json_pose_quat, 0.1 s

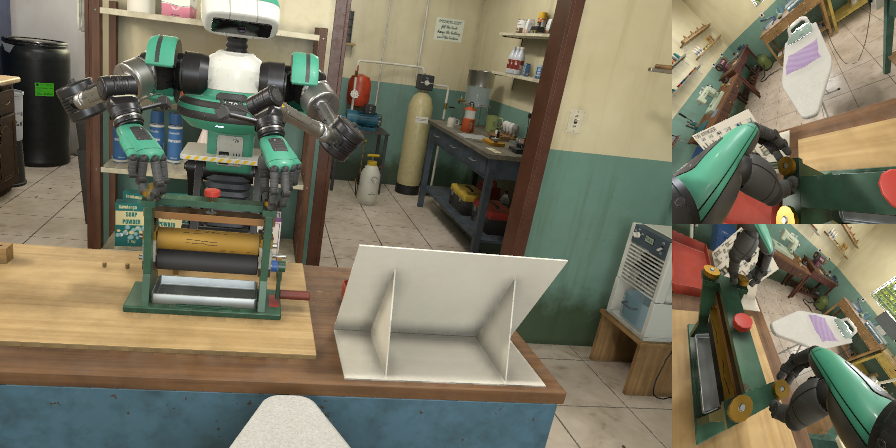R 608 -130 277, 1 -2 -100, 74 68 -1, 30, tips 17 24 124, 24 69 125, 6 69 125, -10 41 59, -22 40 53. L 605 121 278, 0 0 -100, -91 -41 0, 30, tips 15 -25 124, 24 -70 125, 5 -70 125, -9 -40 59, -22 -41 54. Base. Camera 1789 88 630, -94 14 -31, 11 99 12
{"right": {"position": [0.608, -0.130, 0.277], "rotation": [0.006, 0.403, 0.915, -0.007], "gripper": 0.030, "thumb": [0.017, 0.024, 0.124], "index": [0.024, 0.069, 0.125], "middle": [0.006, 0.069, 0.125], "ring": [-0.010, 0.041, 0.059], "little": [-0.022, 0.040, 0.053]}, "left": {"position": [0.605, 0.121, 0.278], "rotation": [0.000, 0.838, -0.545, -0.002], "gripper": 0.030, "thumb": [0.015, -0.025, 0.124], "index": [0.024, -0.070, 0.125], "middle": [0.005, -0.070, 0.125], "ring": [-0.009, -0.040, 0.059], "little": [-0.022, -0.041, 0.054]}, "base": [0.000, 0.000, 0.000]}

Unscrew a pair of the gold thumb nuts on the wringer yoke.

{"right": {"position": [0.608, -0.129, 0.278], "rotation": [0.006, 0.616, 0.788, -0.004], "gripper": 0.037, "thumb": [0.016, 0.020, 0.125], "index": [0.024, 0.073, 0.126], "middle": [0.006, 0.073, 0.125], "ring": [-0.010, 0.039, 0.063], "little": [-0.021, 0.039, 0.058]}, "left": {"position": [0.605, 0.122, 0.279], "rotation": [0.001, 0.675, -0.738, 0.002], "gripper": 0.037, "thumb": [0.015, -0.021, 0.124], "index": [0.024, -0.072, 0.125], "middle": [0.006, -0.073, 0.125], "ring": [-0.009, -0.041, 0.063], "little": [-0.021, -0.039, 0.057]}}
